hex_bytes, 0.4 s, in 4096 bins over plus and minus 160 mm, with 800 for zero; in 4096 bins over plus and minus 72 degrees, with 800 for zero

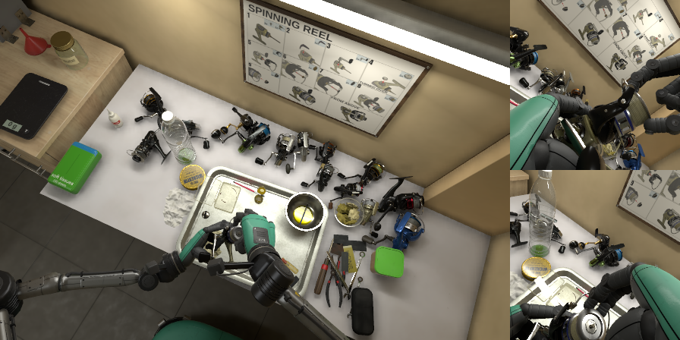R -36 795 146, -33 94 8, 9 -5 99, 33, tips 15 22 124, 25 69 125, 6 71 125, -10 43 56, -22 42 51. L -54 866 125, 99 5 -15, -15 1 -99, 75, tips 15 -1 125, 23 -94 125, 5 -88 125, -10 -43 55, -22 -42 51. Base. Camera 1039, 0 93 36, 100 0 0

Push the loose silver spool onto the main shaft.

801805836800800800D0D8008008008008008008008008008008008008008008008008008008008008006058008008008008187F4800800800800800800800800800800800800
